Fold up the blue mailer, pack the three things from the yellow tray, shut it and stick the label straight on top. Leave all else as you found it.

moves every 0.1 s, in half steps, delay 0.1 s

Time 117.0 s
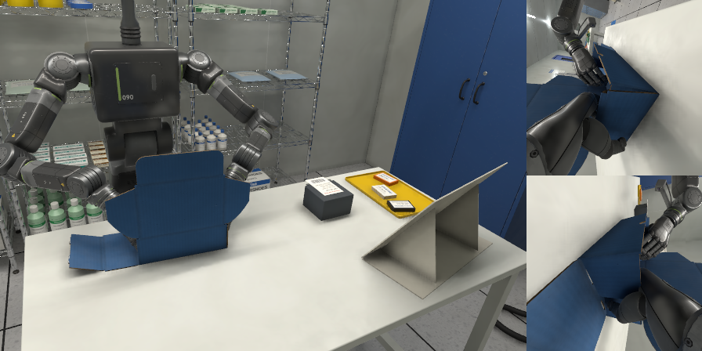C526 R429656457530573438590499543000t516543622i521556626m504552625r488549621l473549608e324624507 L476652480515579440594507533040t516480624i520423625m504428625r488429622l472427610e504614590

L514508506491510508500t500495500i500506500m500505500l500503500
L513506505493508507500t500495500i500507500m500505500r500502500l500502500
Rt503534480i498475488m501489494 Lt500494499i500509499m500507499r500502500l500503500
Lt500493499i500510499m500508499r500503500l500503500
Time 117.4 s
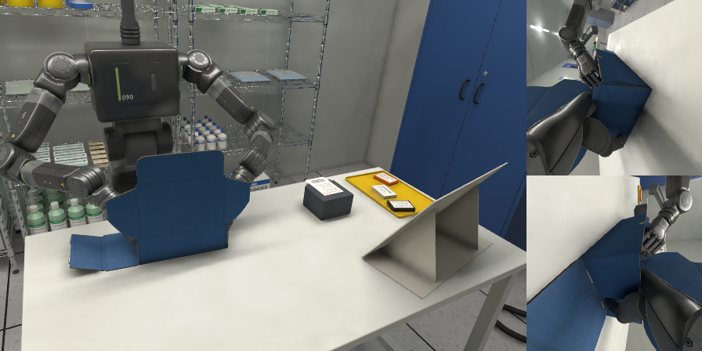C526 R429656457530573438590499543000t516543622i521556626m504552625r488549621l473549608e324624507 L477653481508576435596513527033t516475624i520424626m504429626r488433622l473431610e503616592

Lt500493498i500510498m501508498r500504500l500504500
Lt500492498i500510498m501508498
Rl502499500 Lt501491498i500510498m500508498r500503500l500503500
Lt501490498m500508498
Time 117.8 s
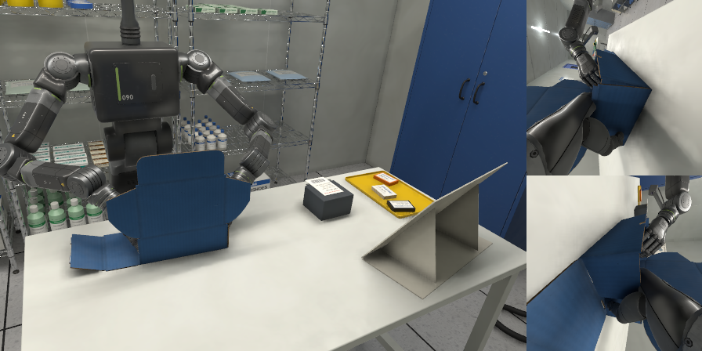C526 R429656457530573438590499543000t516543622i521555626m505552625r488549621l473549609e324624507 L477653481507576435596513526024t515470623i521429625m504433626r488437622l473435610e503616592

Lt501488497i500510498m500508498r500502500l500502500
Lt502487496i500510498m500509497r500503499
L511506503497502503500t502486496i500511498m500509497l500502500
L517512504497504506500t502485496i500511498m501510497r500503499
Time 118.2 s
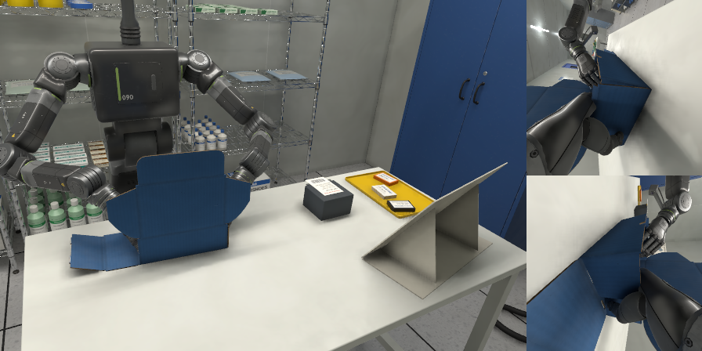C526 R429656457530573438590499543000t516543622i521555626m505552625r488549621l474549609e324624507 L477653481508576436596513527021t515469623i521431625m504435626r487438622l472437610e503616592

L518518505497504506500t502487497i499509498m501509498
L513524505t502491498i499506499m500507498
L510530505t502493499i499504499m500506498r500501500
L510536505t501495499i500505499
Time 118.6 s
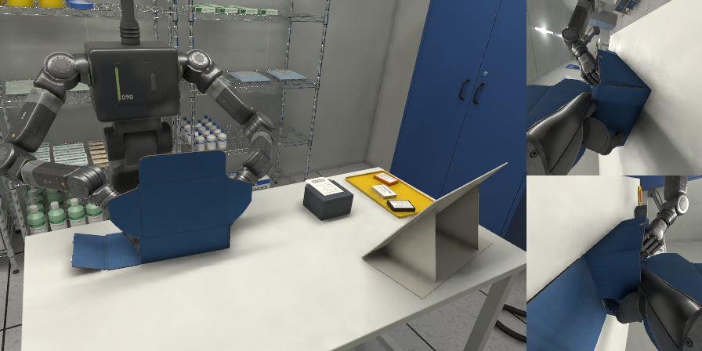C526 R429656458530573438590500543000t515543623i521555626m505553625r488550621l473550609e324624507 L478654481505576435595515526020t514470623i521433625m504436626r487439622l472439610e503617592

L510538505t501496499i500504499m501505498
Lt502497499
Li500503499
Lt502498500
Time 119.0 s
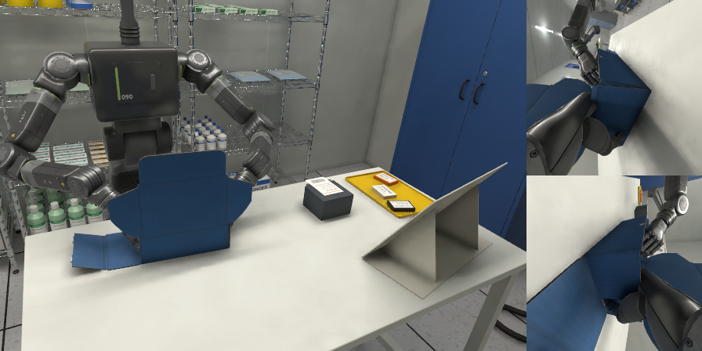C526 R429656458530573438590500543000t515542623i521554626m505553625r488551621l473550609e324624506 L478654481505576436595516526020t514471623i521434625m504437626r487439622l472439610e502617592

Lm500504499
Rt503535479i498477488r501494497l502498499 Li500502500
hold
L510532505t502490498i500505499m500505498r500502499
L511522506499500496500t503477492i500513496m500509496r501504499
L511512506499498493500t505468486i500517493m501512495r501505498
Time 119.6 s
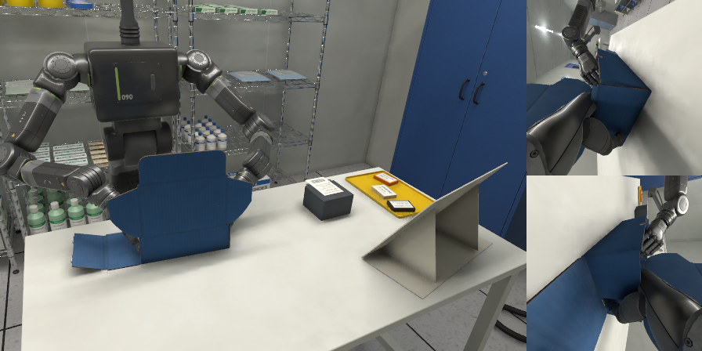C526 R429656458530573438590500543000t515542623i521554626m505553625r488550621l474550609e324624506 L478654481505577436595516526020t514471624i521434625m504437626r487440622l472439610e502617591

L510500508499498493500t505469486i499516494e511490512
L507492507497498494500t505468485i499517493m501513495l500503500e511488512
Lt505468485i499517494e508494509
Lt505467484i500518494m500514495r500504499l500504500
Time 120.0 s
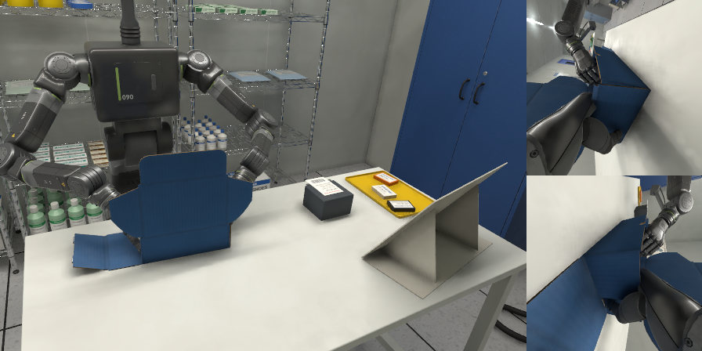C526 R429656458530573439590500543000t515542623i521554626m505553625r488550621l474550609e324624507 L479654482512578439595509530010t514465622i521440624m504441625r488441621l472440610e504614592

Lt506466483i499518493m500514494l500503500
L501492501t506464481i499519492m501515493r500504499l500504500
Lt506463481i499517493m502514494r500504499
Ll501504499
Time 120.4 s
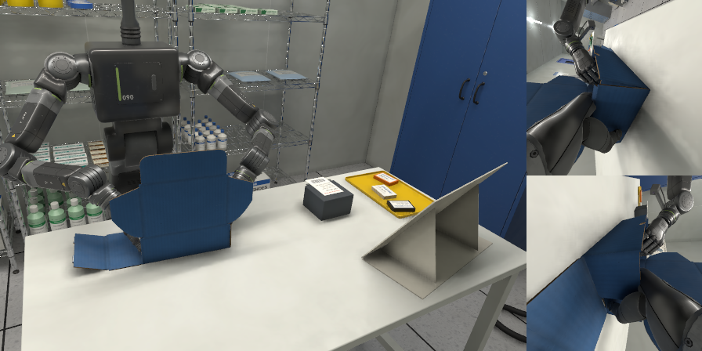C526 R429656458530573439590500543000t515542623i521554626m505553625r488550621l474550609e324624506 L480654482512578439595509531005t514464623i521444623m504445625r488444621l472444610e505614593

hold
Rl503498499 Lt506464480r501504499l501505498
L500496500494506505500t505469485i498511495m499511494r501503499l501504499
L500504500491510511500t503476490i498507497m498509496r500502499l501503499
L500510497490512512500t502483494i499503499m498507497r500501500
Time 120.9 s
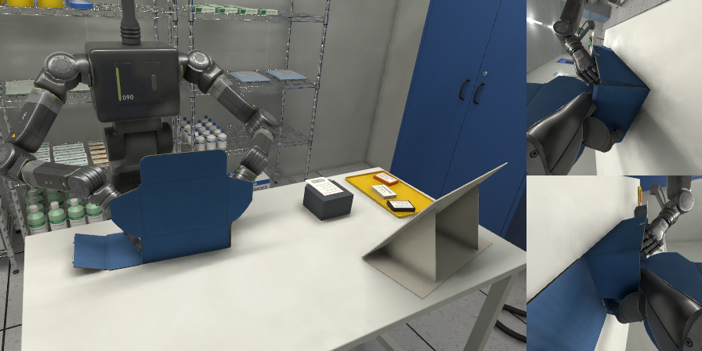C526 R429656458530573439590500543000t515542623i521554626m505553625r488551621l474550609e324624507 L480654482513578439595509531004t515464623i522445624m506445626r488444621l472444610e505614593

Rl501498499 L500518500t502486496i499501500m499505498
L503526500t502487496i500499500m500503498r500500501l501502499
L503532500t501488496i500498500
L503536500t502490497i500501500r500501500l500501500
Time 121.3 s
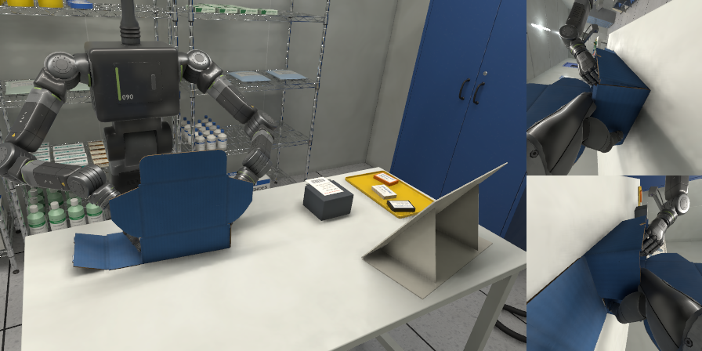C526 R429656458530573438590500543000t515542623i521554625m505553625r488551621l474550609e324624507 L479654481507577436595514527007t514468624i521445624m504446626r488445621l473445610e504615592

Lt502490498i500501500
L504536502494508503500t502491498
Lt502491498i500499500
Lt502491498l500502499
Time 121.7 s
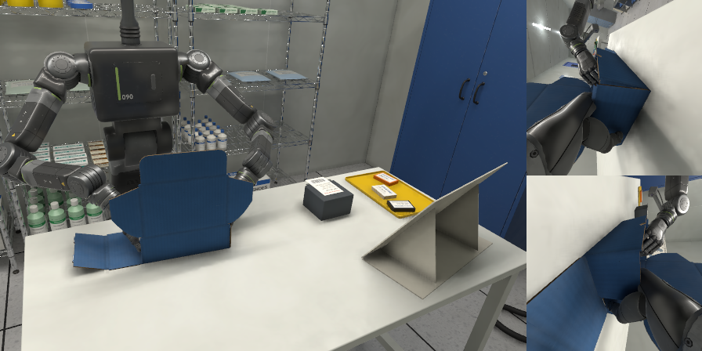C526 R429656458530573438590500543000t515542623i521554625m505553625r488551622l474551609e325624506 L479654481507577437595514528008t514469624i521445624m504446625r488445622l472445610e503616592

Lm501502499
Lt502492498
L504534502t502489497i500501500m500503499l501501500
Ri498478489 L504526502496504498500t504476492i500508497m500506497r500502499l501502500
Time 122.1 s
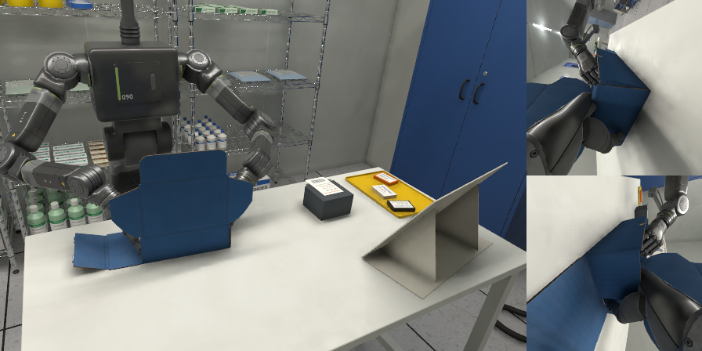C526 R429656458530573438590500543000t515542623i521554625m505553625r488551622l474551609e325624506 L479654481506577437595515527010t514469624i521444624m504446625r488445622l472446609e503616592

L504514504497502497500t506463483i499515494m500510495r500504498
L503502503497500494500t507459479i499515492m501511494r500505498
L501492504496500496500t507460479i499515493m501512495l501504499
L501490504496500498500m501513494
